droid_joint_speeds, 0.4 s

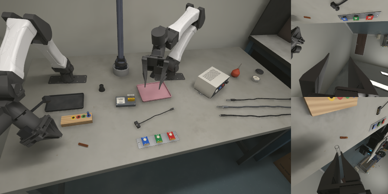R joints -7 26 88 51 55 -7, 467 -258 80, 29 54 -79, -16 84 51, 9. L joints 48 -35 145 -1 118 5, 329 113 181, 91 -31 -28, 34 94 8, 58. Camera 822 -47 646, -67 19 -72, 16 98 10

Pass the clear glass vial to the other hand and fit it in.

[-0.04, -0.04, 0.07, 0.08, -0.12, 0.62, 0.92, 0.26, 0.43, -0.40, 0.12, 0.01, 0.02, 0.33]
